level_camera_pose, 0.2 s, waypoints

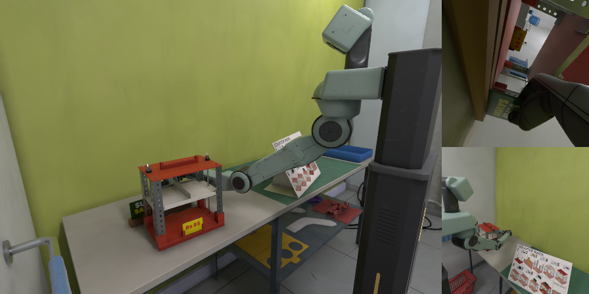R -318 435 883, -81 25 -54, 50 -21 -84, 0, tips 19 44 148, 22 62 150, 8 52 82, -13 48 74. Base. Camera 528, -1 24 97, 100 2 0
R420609471419525446550479416000t500500500i500500500m500500500r500500500 B500500500

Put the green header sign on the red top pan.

R420602472419527448548480415000t501512496i502488496m500500496r500501497
